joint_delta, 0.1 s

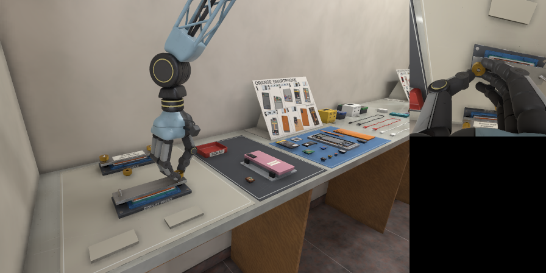R joints 21 54 27 98 -37 37 -58, 749 -16 58, 0 1 -100, 8 100 1, 12, tips 0 -18 174, 30 15 177, 0 17 178, -30 6 174. Torso joints 645. Base. Camera 278 324 358, 68 -66 -33, -70 -71 -1

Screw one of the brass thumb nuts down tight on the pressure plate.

R454482432502585480722488t500517493i500489496m500489496r500500500 B500500500
